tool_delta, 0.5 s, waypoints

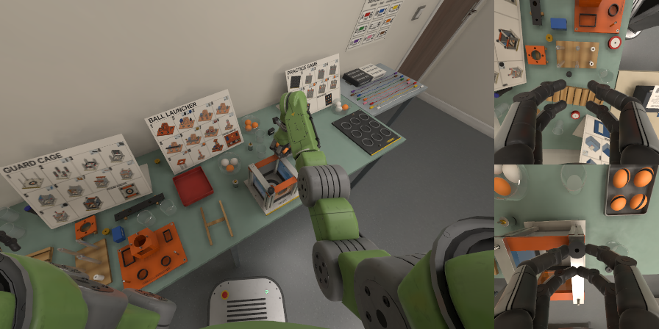R 153 648 529, 0 100 0, 87 0 50, 21, tips 18 -17 147, 18 19 147, -18 6 143, -18 -6 143. L -627 547 85, 1 100 0, 52 0 -86, 30, tips 18 23 146, 18 -23 147, -18 -23 147, -18 23 146. Base. Camera 831, 0 81 58, 100 0 0

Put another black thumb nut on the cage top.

R500500510500500500485t500513495i500481493m500495498r500505498 L500500500500500500501t500500500i500500500m500501500r500500500 B500500500
